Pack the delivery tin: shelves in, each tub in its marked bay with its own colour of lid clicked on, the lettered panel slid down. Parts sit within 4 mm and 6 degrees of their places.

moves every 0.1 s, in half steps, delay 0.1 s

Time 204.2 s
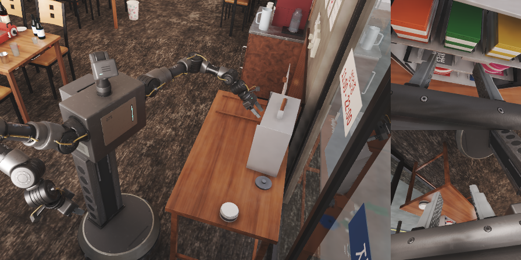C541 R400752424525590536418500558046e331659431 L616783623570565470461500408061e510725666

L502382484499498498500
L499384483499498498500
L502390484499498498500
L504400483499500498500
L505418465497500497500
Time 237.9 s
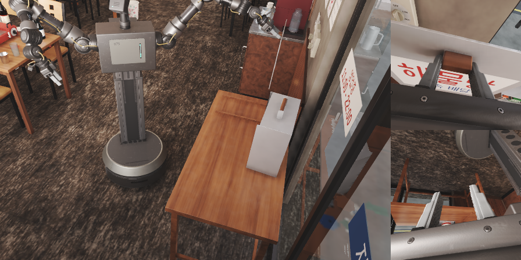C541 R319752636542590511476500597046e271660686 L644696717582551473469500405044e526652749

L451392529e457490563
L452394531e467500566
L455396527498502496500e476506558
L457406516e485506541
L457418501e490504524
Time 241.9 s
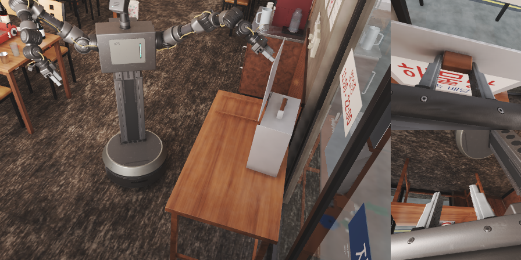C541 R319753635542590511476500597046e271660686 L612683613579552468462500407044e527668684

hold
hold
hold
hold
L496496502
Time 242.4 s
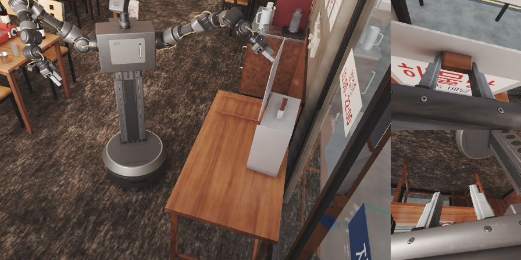C541 R319753636542590511476500597046e271660686 L612683613579552468462500407044e527668684

L494496500
L497504499
L506512498
L507518497499502498500
L504518498
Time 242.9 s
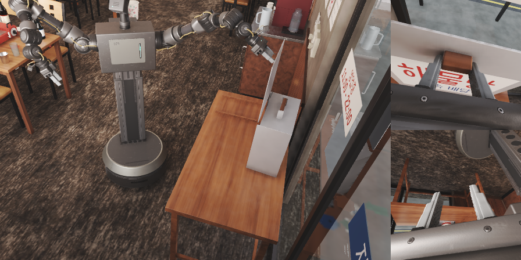C541 R319753636542590511476500597046e271660686 L612686613579552468462500407044e528669685

L501514502
L499508503
L502500499
L507498497
L506506498
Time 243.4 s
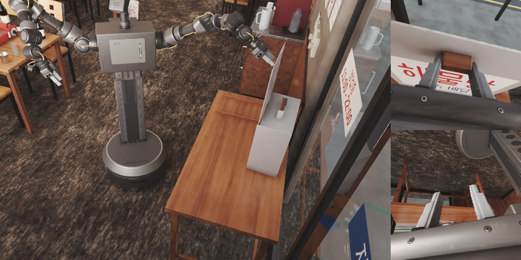C541 R319753636542590511476500597046e271660686 L613689613579552467461500408044e530670687

L501516497
L498510501
hold
hold
hold
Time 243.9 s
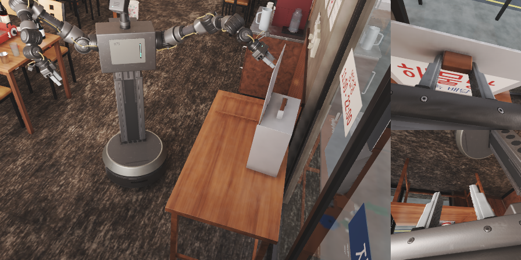C541 R319752636542590511476500597046e271660686 L614692612579552467461500408044e531671687

L497496499
hold
L498496501
L496494502
hold
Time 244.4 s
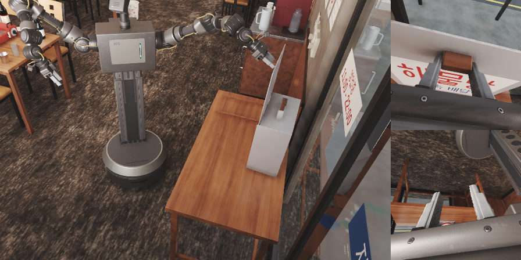C541 R319753635542590511476500597046e271660686 L614692612579552467461500408044e531671687

hold
hold
hold
L496518502
L494540502
L496566502
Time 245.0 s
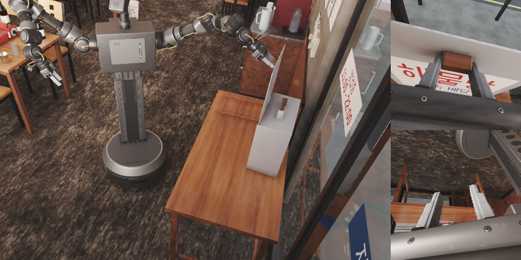C541 R319753635542590511476500597046e271660686 L613693612579552467461500408044e532671688

L498578501e537534526
L498592501
L498592501
L496594502
L496592502
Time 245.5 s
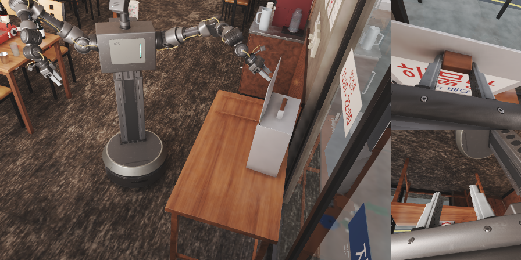C541 R319753636542590511476500597046e271660686 L613714612579551467461500408044e541680694

L496594502
L496594502
L496596502
L498594501e518548497
L496594502
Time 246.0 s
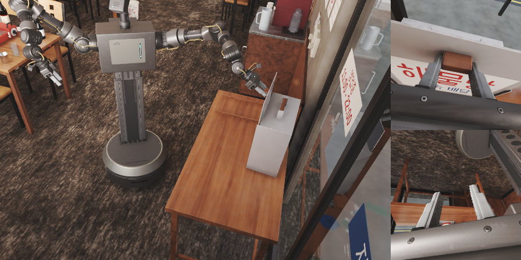C541 R319753636542590511476500597046e271660686 L613739612579551467461500408044e546689694

L496594502
L496588500e501532482
L496580500500500500500e497526477
L496562500
L496548500
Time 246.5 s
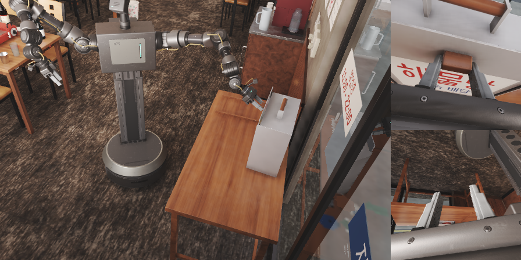C541 R319753636542590511476500597046e271660686 L613764612579551467462499408044e548700691

L498534501e496512486
L498524501e493502483
L498512501e494498492
Le498498494
hold
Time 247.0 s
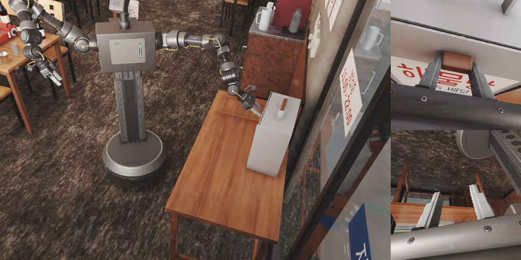C541 R319753636542590511476500597046e271660686 L613773612579551467462499408044e547703688

hold
L500502500500500500520
hold
hold
L500502500
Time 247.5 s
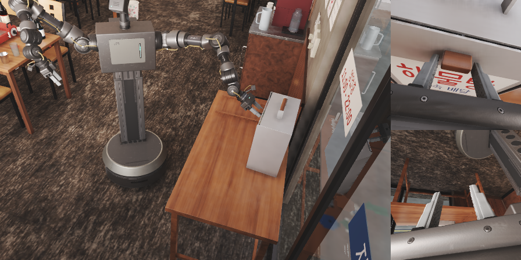C541 R319753636542590511476500597046e271660686 L613773612579551467461499408062e547703687

L494498502
L467486514
L435474527
L417466535
L414464534
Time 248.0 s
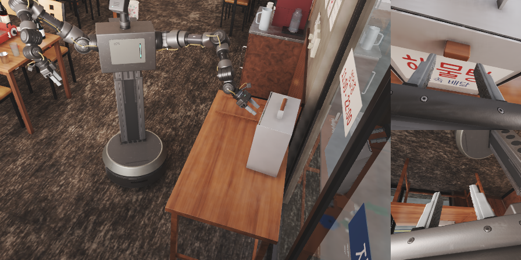C541 R319753636542590511476500597046e271660686 L604770616579551466461499408064e548699690

L416466533
L424470530
L452480520
hold
hold
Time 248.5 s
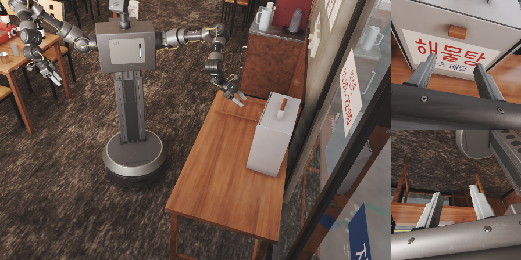C541 R319753636542590511476500597046e271660686 L587763623579551466461499408064e547691694

hold
hold
hold
hold
hold
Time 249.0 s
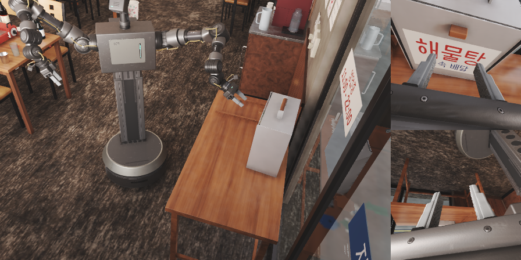C541 R319753636542590511476500597046e271660686 L587763623579551467462499408064e547691694

hold
hold
hold
hold
hold
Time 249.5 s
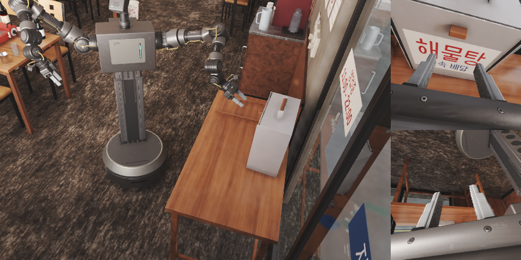C541 R319753636542590511476500597046e271660686 L587763623579551467462499408064e547691694

hold
hold
hold
hold
hold
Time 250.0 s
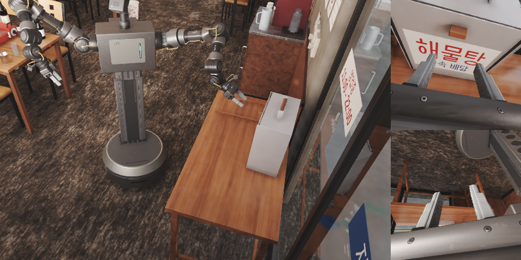C541 R319753636542590511476500597046e271660686 L587763623579551467462499408064e547691694

done
